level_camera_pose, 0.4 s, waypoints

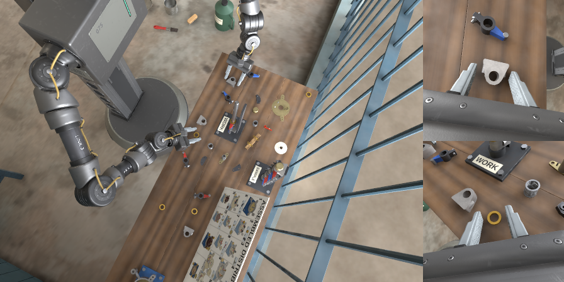R -73 1238 356, 71 64 30, 40 0 -92, 41. L 98 1239 626, -30 82 -49, -85 0 52, 58. Base. Camera 2016, 0 97 25, 100 0 0
R482809339571564530540500408041 L525810407470582451415500552058 B500500500

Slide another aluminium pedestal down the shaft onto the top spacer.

R482810339570564531540500408001 L524810406470582451415500552017
